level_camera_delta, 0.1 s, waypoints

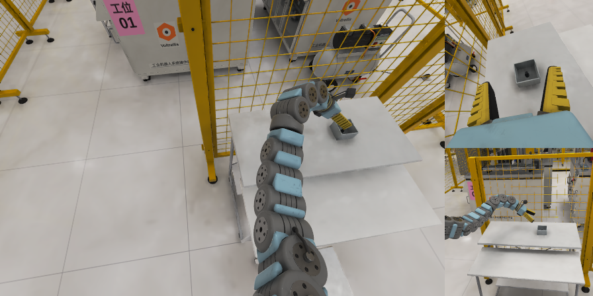R 461 589 476, 80 59 13, 16 0 -99, 92. Camera 1458, 0 88 48, 100 0 0

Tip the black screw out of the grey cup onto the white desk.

R500521500499500500500
